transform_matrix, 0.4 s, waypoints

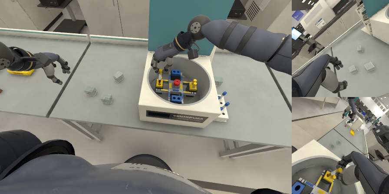R 527 30 245, 0 -1 -100, -9 100 -1, 8, tips 16 36 123, 24 59 125, 6 59 125, -10 43 56, -22 42 51. L 380 420 279, 0 0 -100, -99 -15 0, 44, tips 15 -17 124, 24 -76 126, 7 -76 125, -10 -40 66, -21 -39 59. Base. Camera 117 14 667, 51 11 -85, 21 -98 0
right matrix: -0.996 -0.087 0.002 0.527 -0.087 0.996 -0.009 0.030 -0.001 -0.009 -1.000 0.245; gripper: 0.008; thumb: 0.016 0.036 0.123; index: 0.024 0.059 0.125; middle: 0.006 0.059 0.125; ring: -0.010 0.043 0.056; little: -0.022 0.042 0.051
left matrix: 0.150 -0.989 0.004 0.380 -0.989 -0.150 0.003 0.420 -0.003 -0.005 -1.000 0.279; gripper: 0.044; thumb: 0.015 -0.017 0.124; index: 0.024 -0.076 0.126; middle: 0.007 -0.076 0.125; ring: -0.010 -0.040 0.066; little: -0.021 -0.039 0.059
base: 0.000 0.000 0.000

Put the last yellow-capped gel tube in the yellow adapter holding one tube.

right matrix: -0.996 -0.088 -0.012 0.526 -0.088 0.996 0.016 0.026 0.011 0.017 -1.000 0.239; gripper: 0.000; thumb: 0.016 0.042 0.121; index: 0.023 0.057 0.124; middle: 0.006 0.055 0.123; little: -0.021 0.041 0.051
left matrix: 0.149 -0.989 0.004 0.380 -0.989 -0.149 0.004 0.420 -0.003 -0.005 -1.000 0.279; gripper: 0.043; middle: 0.007 -0.075 0.125
